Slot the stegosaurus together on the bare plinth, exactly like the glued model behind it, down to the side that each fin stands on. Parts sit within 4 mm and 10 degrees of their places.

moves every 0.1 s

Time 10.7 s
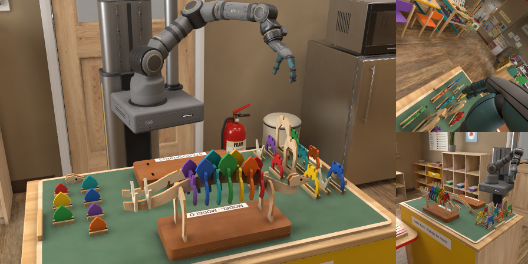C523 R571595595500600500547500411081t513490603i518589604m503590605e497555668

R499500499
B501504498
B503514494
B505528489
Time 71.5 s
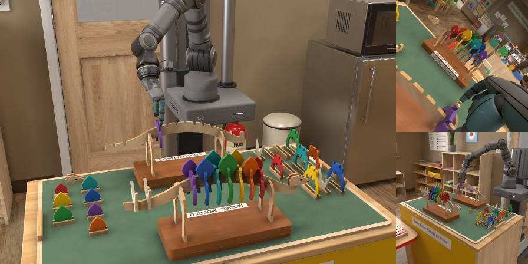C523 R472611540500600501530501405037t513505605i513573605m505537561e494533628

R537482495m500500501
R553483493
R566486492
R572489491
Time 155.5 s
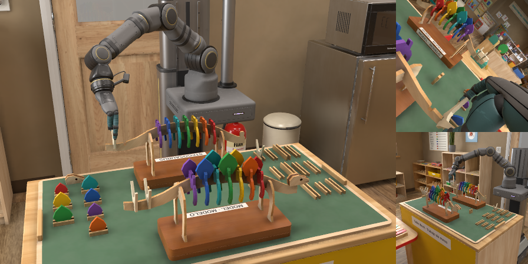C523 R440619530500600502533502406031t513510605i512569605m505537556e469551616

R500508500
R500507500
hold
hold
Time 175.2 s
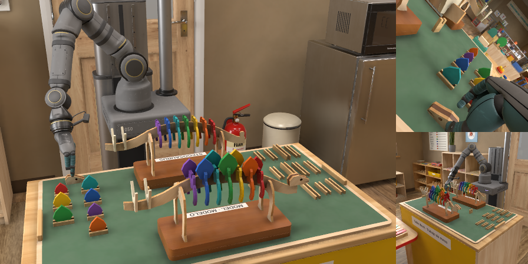C523 R406650531500600500532500405015t513520604i513559605m505536563e401544606

R500512499t500503500i500498500
R500515499501501500500t500505500i500496500
R500514499
R500509500t500504500i500496500
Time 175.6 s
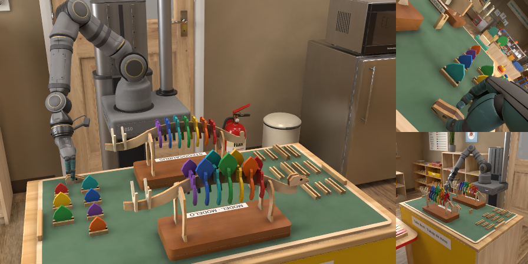C523 R406654531500600500532500405010t513524604i513556605m505536563e398547605

R500505500500500500500t500504500i500496500
Rt500504500i500496500
Rt499500500i500499500
Rt500503499i500496499m500500499
Rt500506498i500494498m500500497
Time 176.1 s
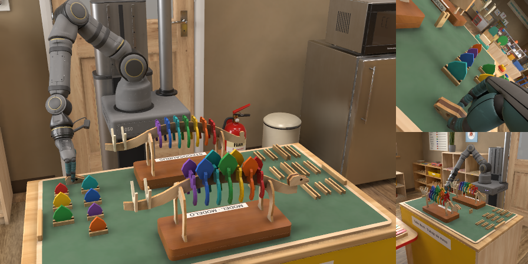C523 R406656531500600500532500405007t513526605i513554606m505536563e397548605

hold
Rt501507498i501493498m500500497
Rm500500497
R501500499
Rm500500497
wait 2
R500499500m500501498
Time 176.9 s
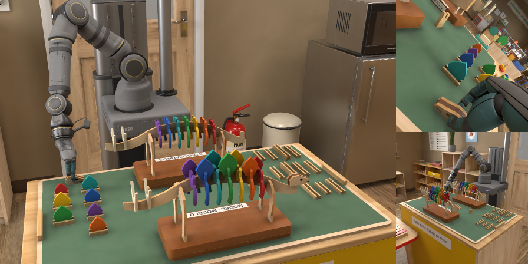C523 R407656531500600500532500405005t513527604i513552605m505537556e397548605

R501495499
R503482496
R506468491
R514456481501500500500
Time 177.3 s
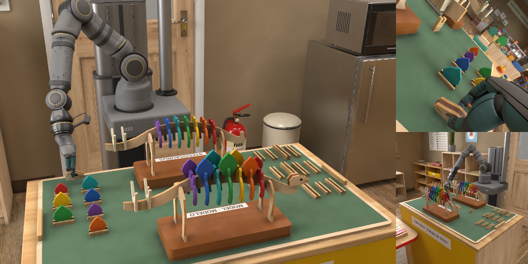C523 R407650530500600500532500405006t513527604i513553605m505538554e401545605

R523451471502500501500
R533452463503500501500
R541457459504500501500
R548463459504500501500
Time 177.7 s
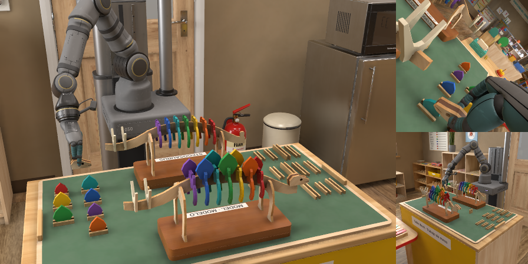C523 R418635519499600504532504405006t513527604i513553605m505538554e418537600

R553469461504500501500
R559474464504500501500
R563477469504501501500
R567481475504501501500
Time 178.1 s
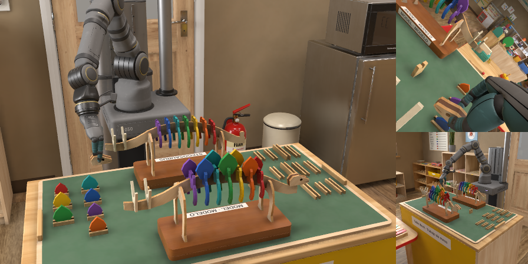C523 R436627508498600509532509406006t513527604i513553605m505538554e429536595

R569483482504501502500
R571486489504500502500
R572488495504500502500
R572491503504500501500
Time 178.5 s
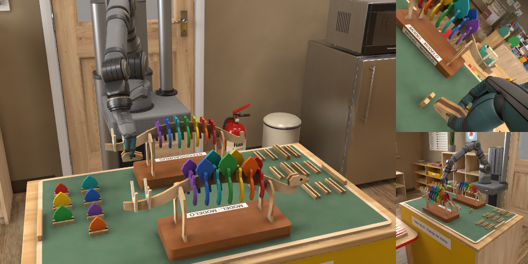C523 R458623505496599513531514406006t513527604i513553605m505538554e440537592

R572492509505500501500
R570493516505500501500
R569494521505500501500
R567496526505500501500
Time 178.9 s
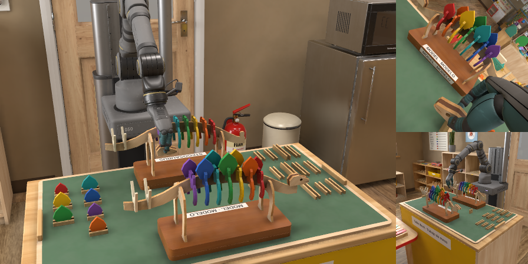C523 R481620510494598518531519407006t513527604i513553605m505538554e449537593

R565497530505501501500
R563498535505500501500
R561498538504500501500
R559499541504500501500
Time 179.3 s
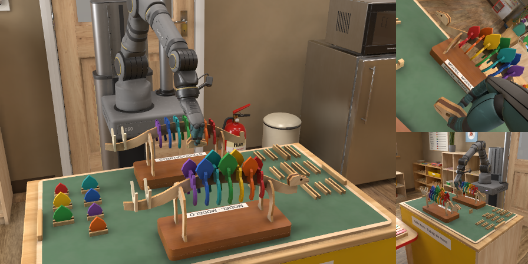C523 R501620522493597523531524408006t513527604i513553605m505538554e456537596

R557500543504500501500
R555500546504500501500
R553501548504500501500
R552502550504500501500t500506498
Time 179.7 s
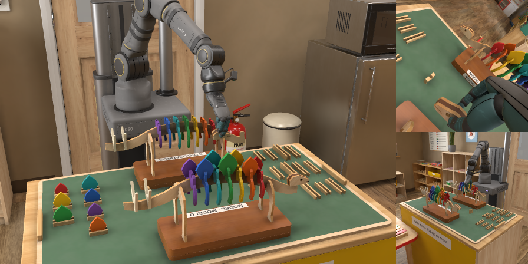C523 R518620537491596527530529409006t513527604i513553605m505538554e462537600

R550503551
R546505552
R541506550501500500500
R532508542
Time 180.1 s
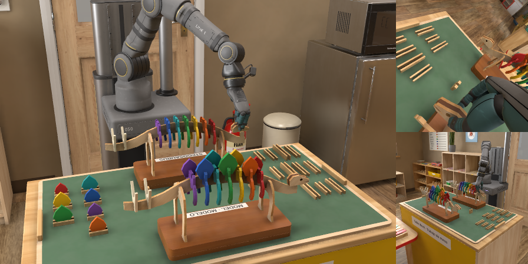C523 R533622553491595529530531410006t513527604i513552605m505538554e468538604

R523509531
R513507518
hold
hold
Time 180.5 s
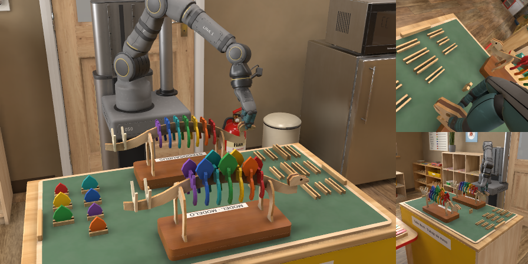C523 R537624560491595529530531410006t513527604i513552605m505538554e470538606

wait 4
R498499499
hold
hold
R499499499
hold
hold
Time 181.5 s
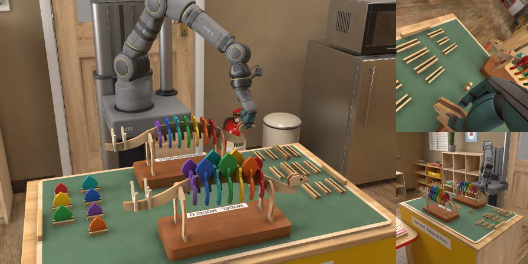C523 R537624560491595529530531410006t513527604i513552605m505538554e470538606

R499502500499501500500
R498504501497502500500
R498505501
R498504501
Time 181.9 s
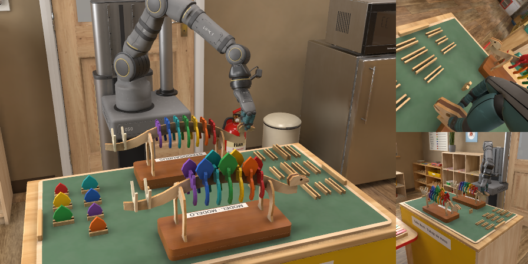C523 R537625560491596527529529409006t513527604i513552605m505538554e470538607

hold
R499501501
hold
R499500501
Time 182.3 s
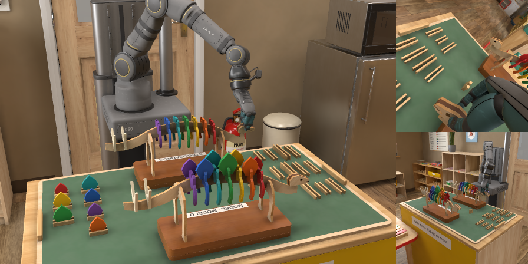C523 R537626560491596527528528408006t513527604i513552605m505538554e471538607

R499501501498500499500
R499501501497500499500
R499501501497500499500
hold
